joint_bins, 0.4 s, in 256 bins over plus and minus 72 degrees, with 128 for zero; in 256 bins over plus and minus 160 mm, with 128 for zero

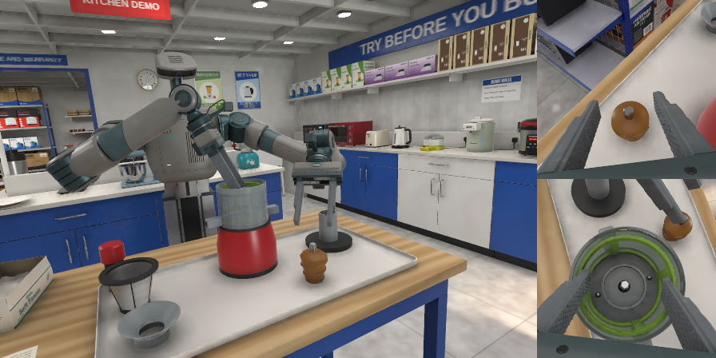R joints 79 10 -61 95 -102 92 4, 613 112 222, 12 42 -90, 96 -27 0, 89. L joints 50 47 -38 104 -117 65 5, 747 260 148, 62 -43 -66, -56 -83 0, 68. Torso joints 717. Camera 1389 -41 390, -94 29 -19, 30 95 -7

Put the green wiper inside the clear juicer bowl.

127 128 128 128 128 127 128 188 128 128 128 128 128 128 128 135 128
